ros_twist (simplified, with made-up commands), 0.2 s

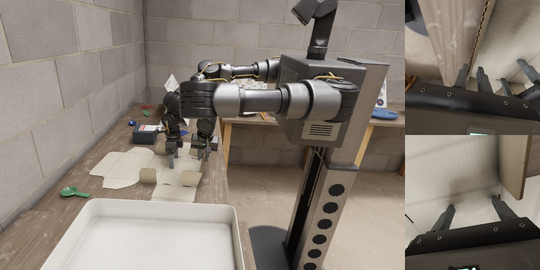R 570 -26 15, -3 0 -100, -3 -100 0, 85. L 432 14 66, 4 -30 -95, 100 -3 5, 22. Base. Camera 398 924 581, 4 -91 -41, -100 -7 5

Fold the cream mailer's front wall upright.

right_twist: {linear: {x: 0.000, y: 0.000, z: 0.000}, angular: {x: 0.00, y: 0.00, z: 0.00}}
right_gripper: {position: 0.085}
left_twist: {linear: {x: 0.015, y: 0.002, z: -0.027}, angular: {x: -0.23, y: 0.15, z: -0.02}}
left_gripper: {position: 0.000}
cmd_vel: {linear: {x: 0.000, y: 0.000}, angular: {z: 0.00}}
